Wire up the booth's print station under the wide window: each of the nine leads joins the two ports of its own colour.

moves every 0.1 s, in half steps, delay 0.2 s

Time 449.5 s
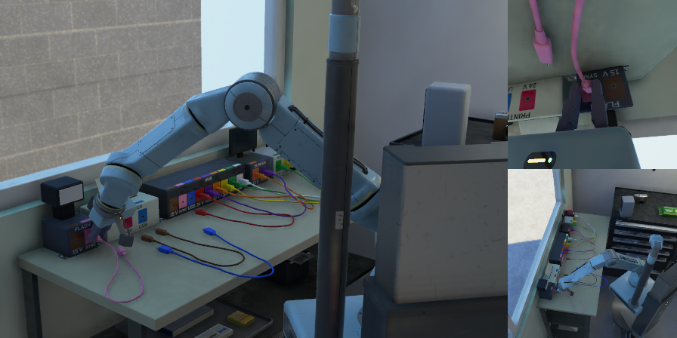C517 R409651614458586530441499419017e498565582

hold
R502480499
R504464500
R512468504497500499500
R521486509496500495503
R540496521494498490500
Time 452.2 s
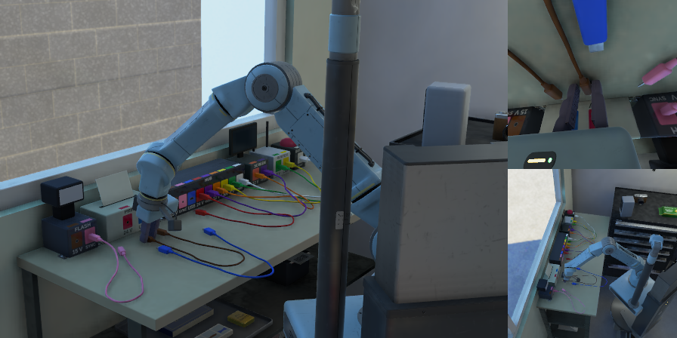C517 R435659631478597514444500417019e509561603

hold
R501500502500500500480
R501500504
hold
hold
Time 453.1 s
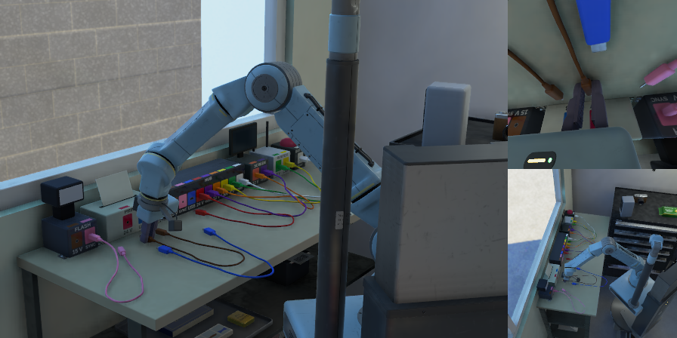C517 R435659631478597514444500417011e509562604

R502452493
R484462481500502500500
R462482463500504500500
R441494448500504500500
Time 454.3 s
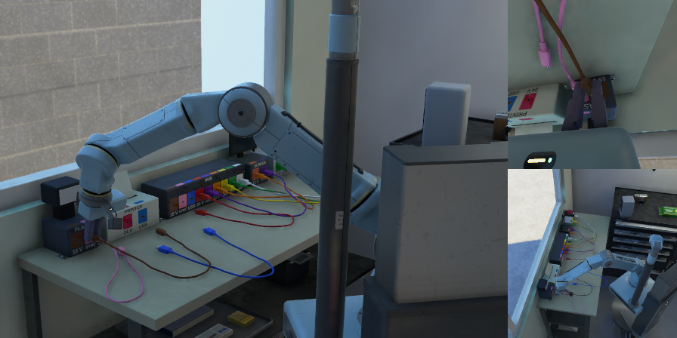C517 R408648605480597515439500421011e495570587

R496516501
R497510503
R495504504
R497500503
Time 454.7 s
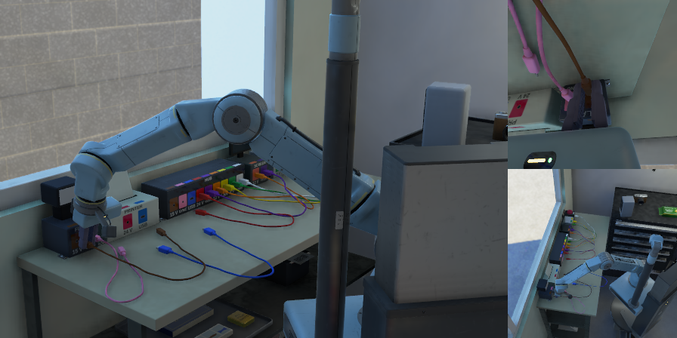C517 R406652605479597516438500422011e492573586

hold
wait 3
R498500501
R497500503
R493500505
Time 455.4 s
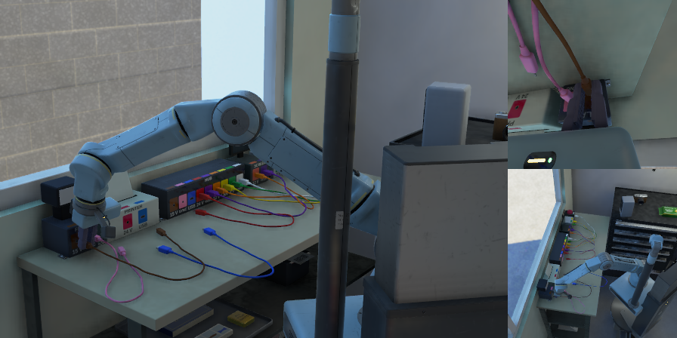C517 R406652605479597516438500422011e492574587

R491500506
R492500507
R492500507
R493500509
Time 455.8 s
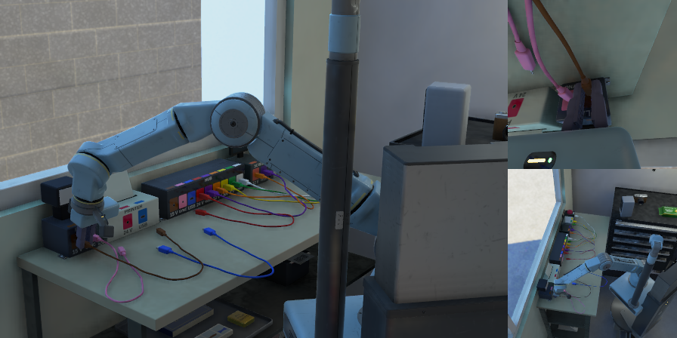C517 R404652606479597516438500422011e491576587

R492500514
R491500516
R489500517
R488500520
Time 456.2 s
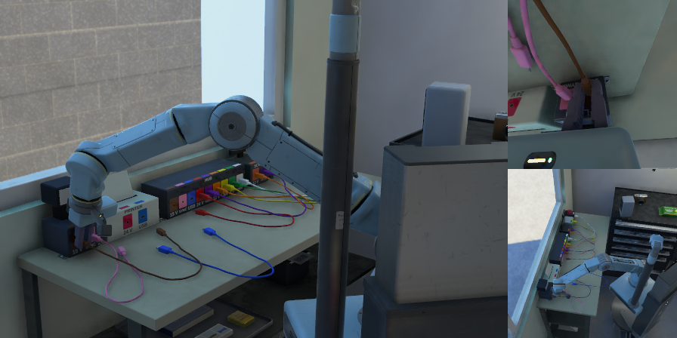C517 R403652607480597515438499422011e490577588

R487500522503502501500
R490500523
hold
hold
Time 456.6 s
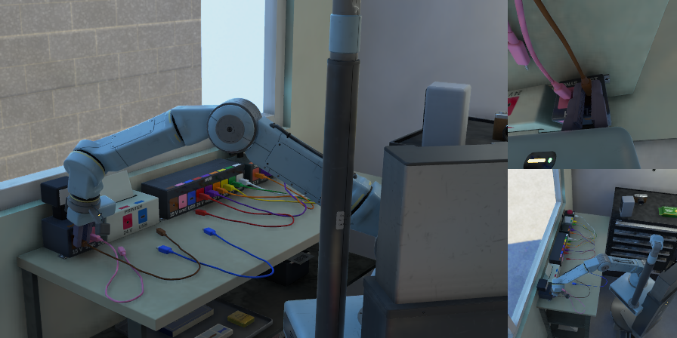C517 R403652607481597514437499422011e489579588

R495500510
R500500500
R501500497
hold
hold
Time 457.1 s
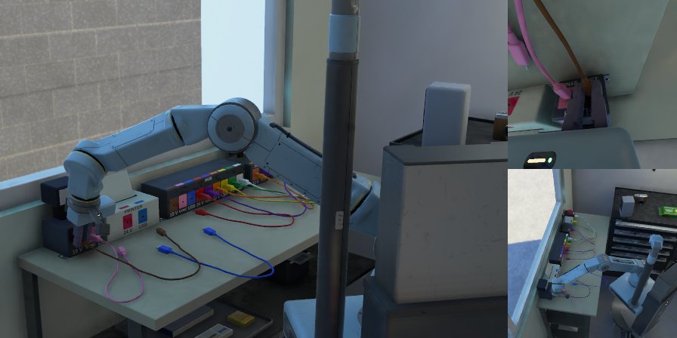C517 R403652607480597515438499422011e489578588

R500500500500500500510
R500500500500500500505
hold
hold
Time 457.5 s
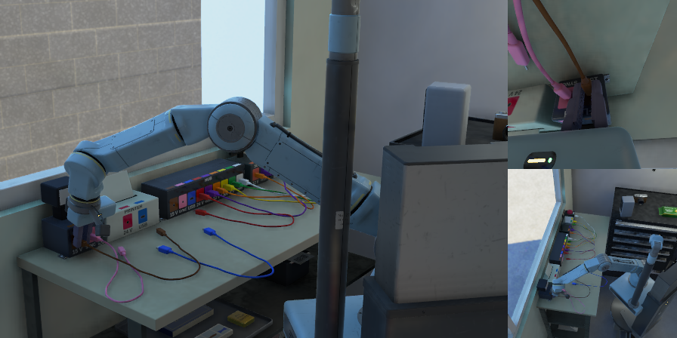C517 R403652607480597516438500422015e490578588

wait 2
R502480499
R504464500
R510468505
R518484514500500500503
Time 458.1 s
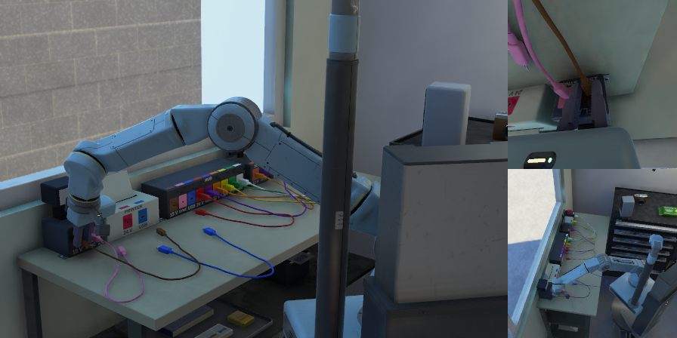C517 R403651607480597516438500422016e490577587

R537492535500498500500
R556494555500496500500
R566498569500494500500
R570500574499494498500
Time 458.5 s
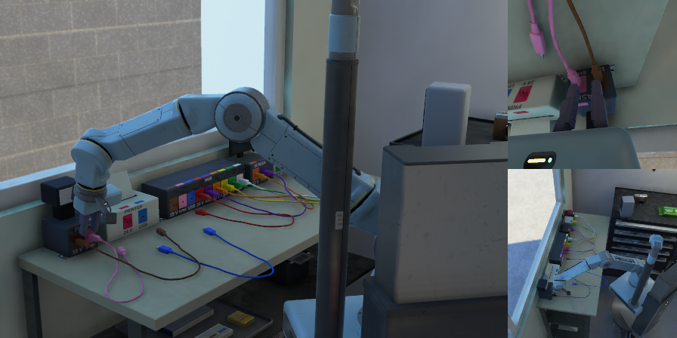C517 R407646611479597516438500421019e494572589

R572500575499494498500
R570502576500494500500
R570502576500494500500
R572500575500494500500
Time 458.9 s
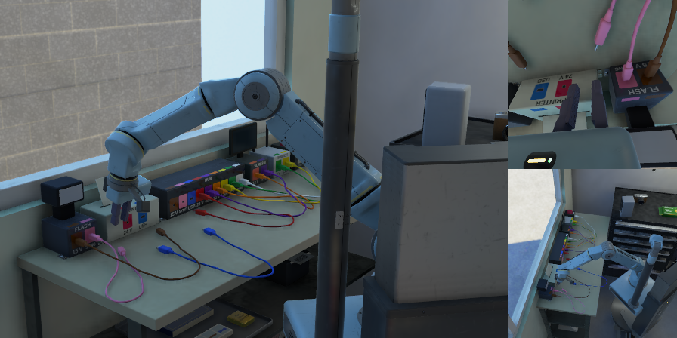C517 R422645627479597515442500419019e504563599

R572500575500496500500
R570500576500496500500
R570502576500494500500
R572500575500494500500
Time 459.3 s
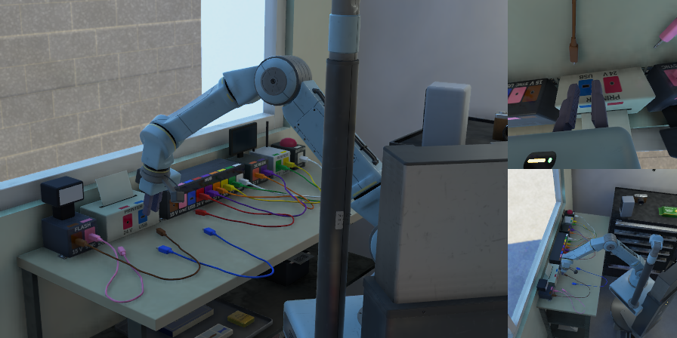C517 R438646643478597514445500417019e515558608

R570500574500494500500
R570502574499494498500
R566502569
R555500558500498500500
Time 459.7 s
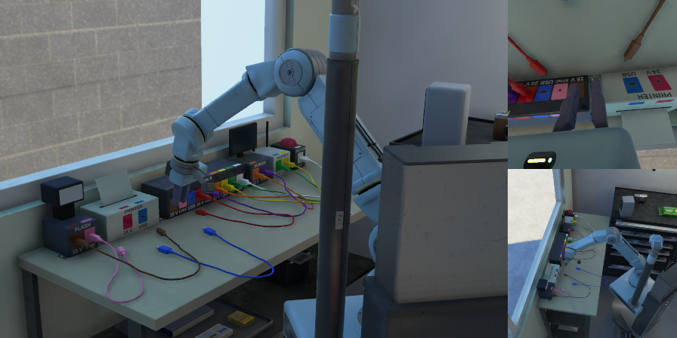C517 R453646660477596513449500414019e525556617

R538500541
R523502525500498500500
R511500511
hold
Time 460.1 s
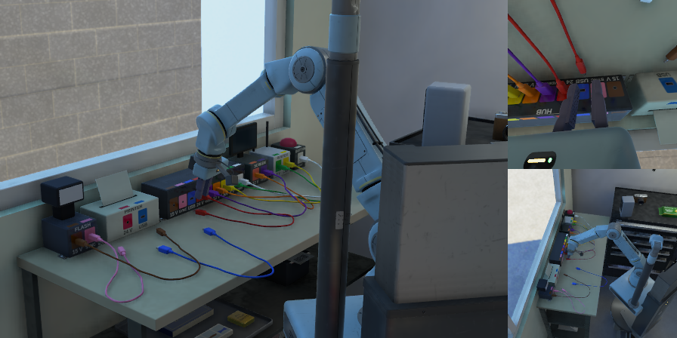C517 R465646673477597513451500413019e533557624

hold
hold
hold
R498516501
R498532501
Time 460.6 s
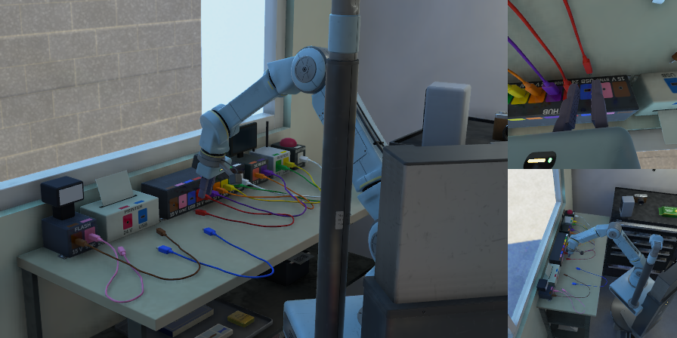C517 R466646674477597512451500413019e534557625

R498546501
R500548500
R496542501
R494528502
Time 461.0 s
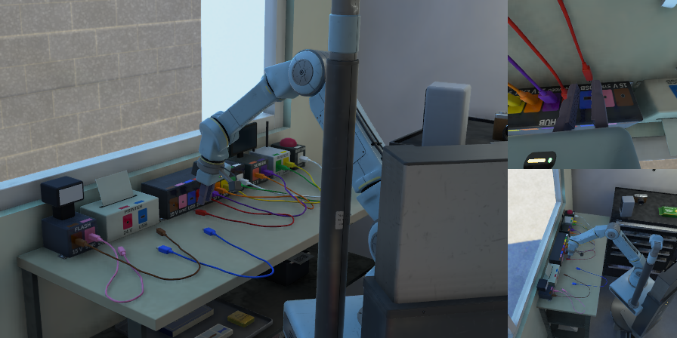C517 R466652674477597512451500413019e532559627

R491516506
R490508506
hold
R496500501
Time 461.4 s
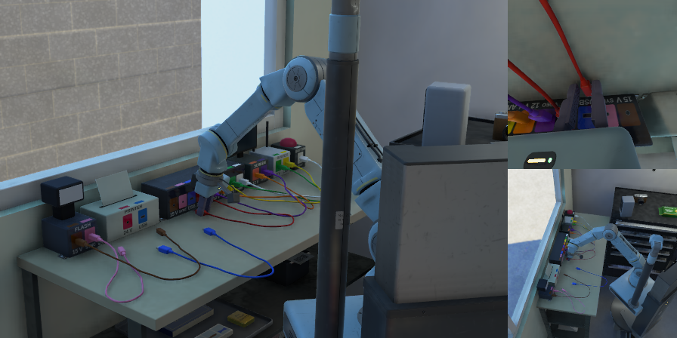C517 R465659675477597512451500413019e530563629

R498500501
hold
hold
hold
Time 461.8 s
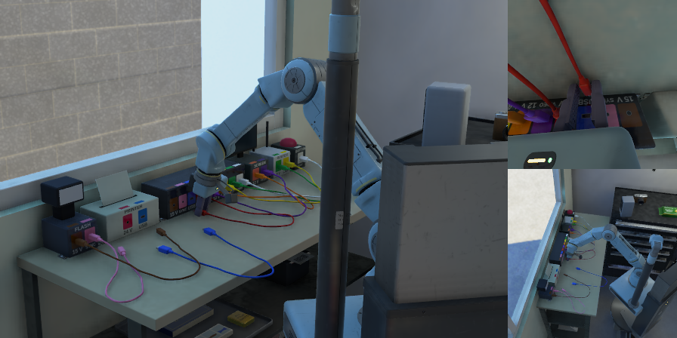C517 R464659675477597512451500413019e529563629

hold
hold
hold
R503500501500500500481
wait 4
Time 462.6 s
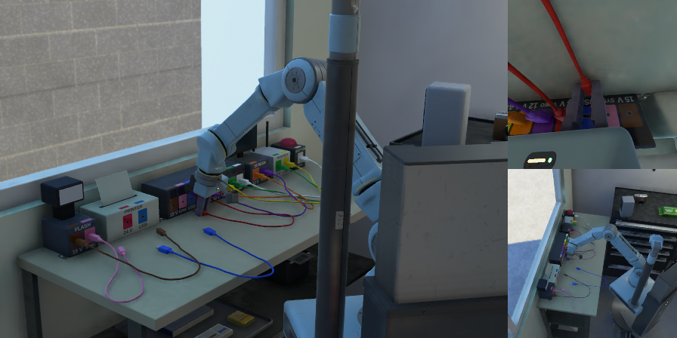C517 R464659676477597512451500413012e529563629

R509500496
R520498490
R528490485
R529480482
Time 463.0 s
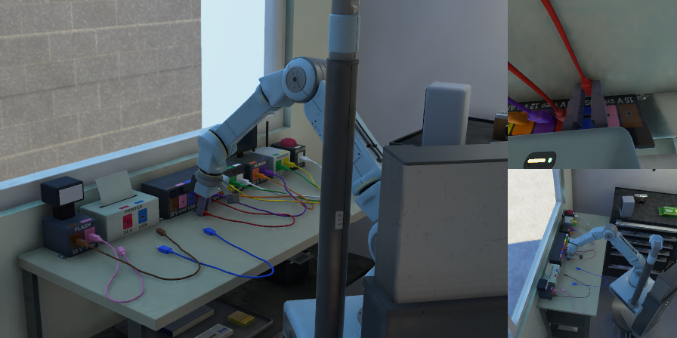C517 R465659675477597512451500413011e530563629

R520462486500502500500
R503450490500504500500
R479456478497506499500
R456472459500506500500
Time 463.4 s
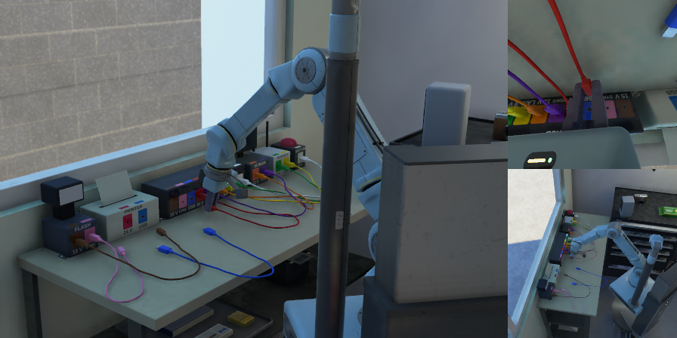C517 R470653672477597513450500413011e534557626

R439488442500506500500
R431496435500506500500
R428502432500506500500
R425500430500506500500
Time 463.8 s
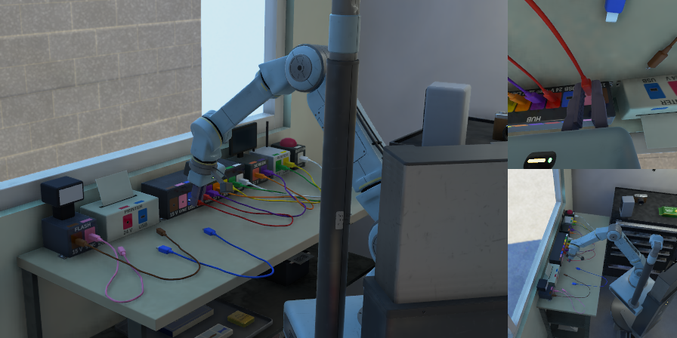C517 R460648662478597513446499416011e530555619

R428500432500506500500
R427500430500506500500e455514466
R428502432500506500500
R432502436500506500500
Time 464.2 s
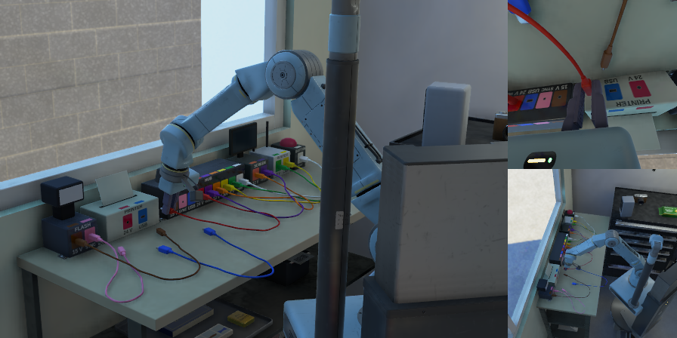C517 R444648647479597514443500418011e519556610

R447510452500506500500
R465518471
R483520489501504502500
R493516498
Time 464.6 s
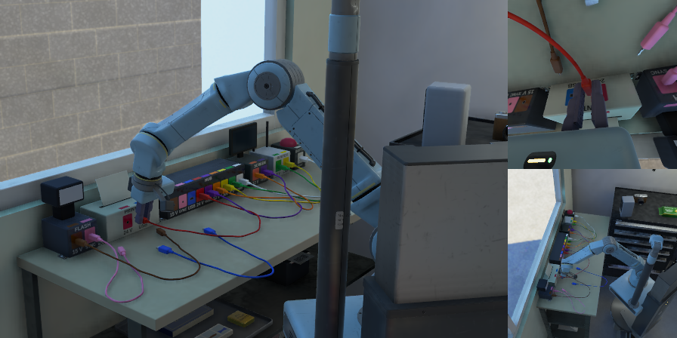C517 R431649634480597515439500421011e510560603

R496508501
R495502504
hold
hold
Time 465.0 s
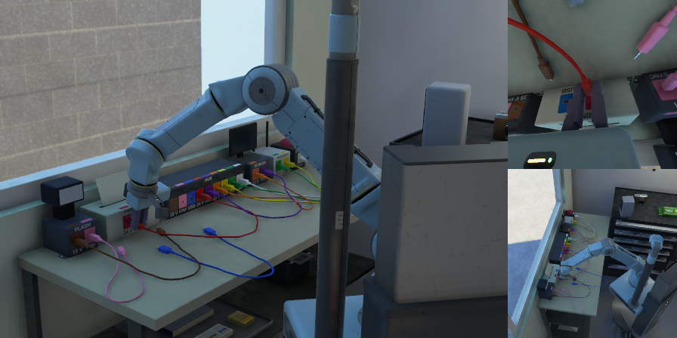C517 R429652634479597516438499422011e507563603

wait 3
R499500503
R495500504
R493500505
R491500506
R492500507
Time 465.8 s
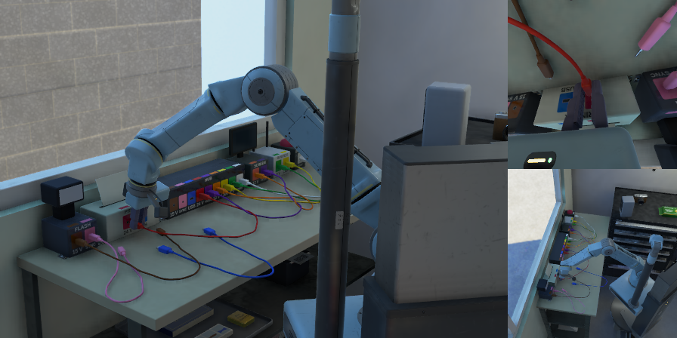C517 R429652635479597516438499422011e507563603

R492500507
R492500507500502500500
R491500510
R492500512
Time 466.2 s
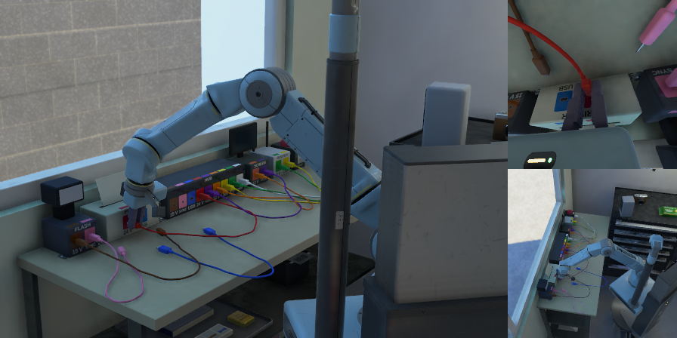C517 R427652636480597516438499422011e506565604

R489500515
R485500517
R486500518
R486500520
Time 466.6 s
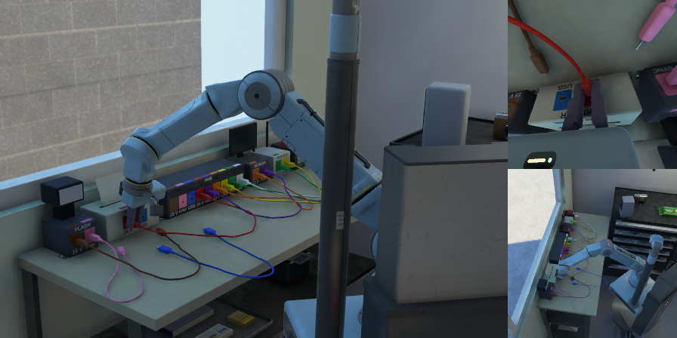C517 R427652636481597515437499422011e505566604

hold
hold
R497500508
R500500500
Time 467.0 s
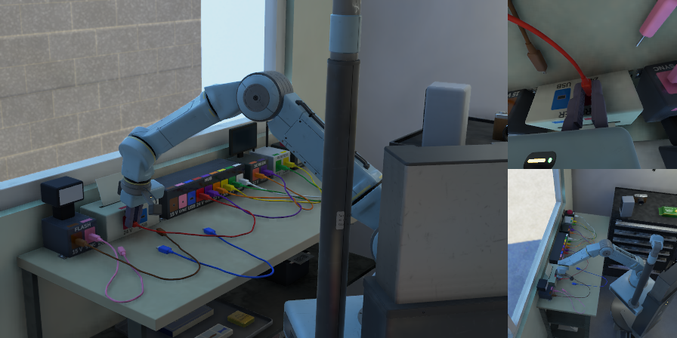C517 R426652637481597514437499422011e504567605

R502500499
R502500499
hold
hold
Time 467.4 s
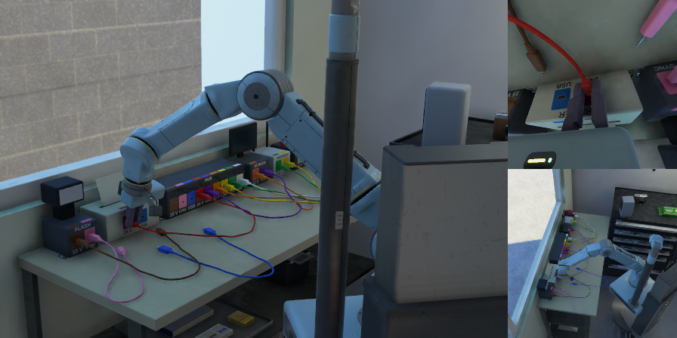C517 R426652637479597516437499422011e505566604

R502500499500500500510
R499500498500500500505
hold
hold
hold
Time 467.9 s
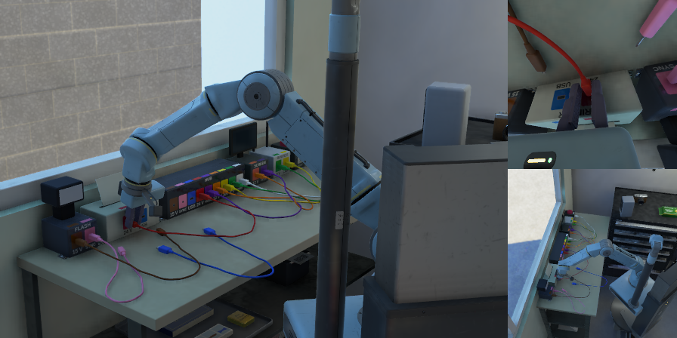C517 R426652636479597516437499422016e505566604

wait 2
R502482499
R504464499
R514468499500502500500
R526484501500504500508
R553494503500506500500
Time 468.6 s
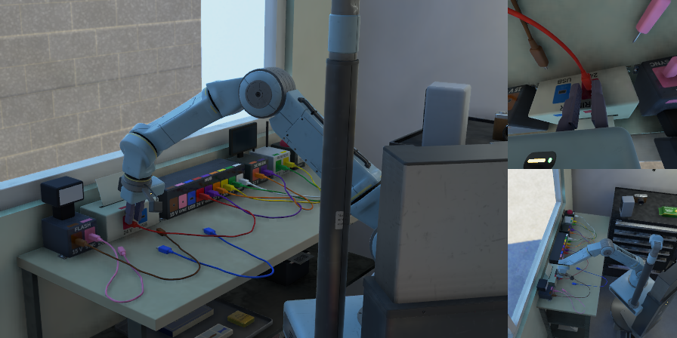C517 R426648636479597516437499422016e506564604

R578496508500510500500
R596498510500512500500
R601502510499514498500
R603502511499514498500
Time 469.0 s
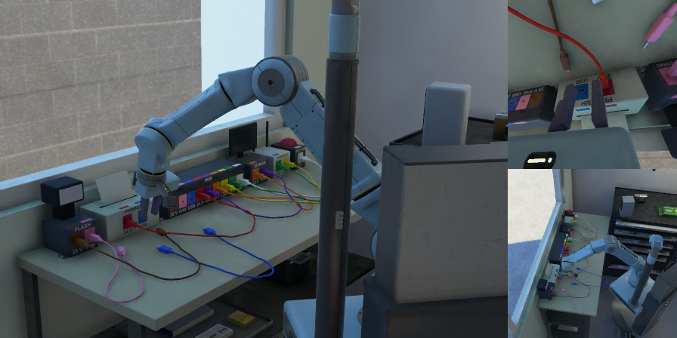C517 R437646637480596517434499425024e513557602

R599502511500512500500
R592506509500512500500
R576510509499510498500
R552512506499506498500
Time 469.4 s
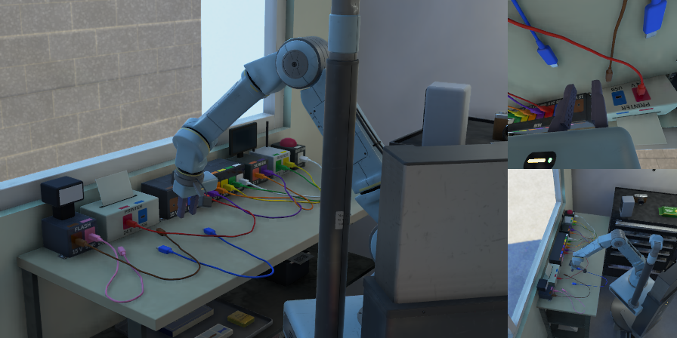C517 R459646640482597519426499432024e526547600

R531508503
R513506501
hold
hold
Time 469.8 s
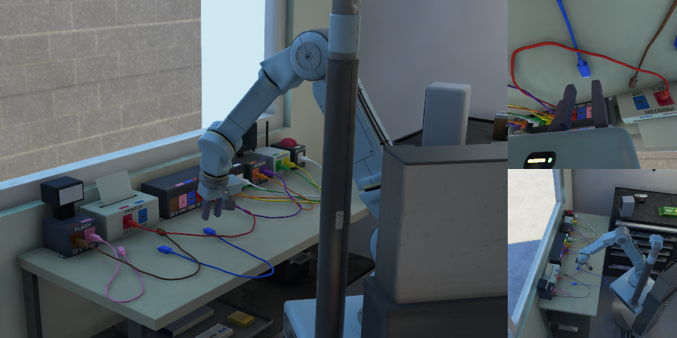C517 R472648641483597519423500436024e532544600

hold
hold
R494512507500502500500
R490526513
R491540510
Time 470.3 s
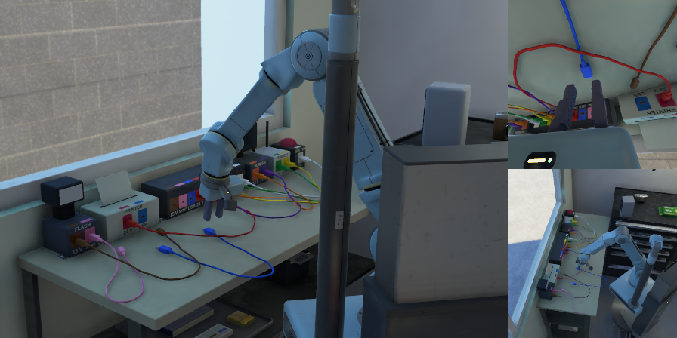C517 R472649641483597519423500436024e532544600

R495544504
R498536501
R500522500
R500508500
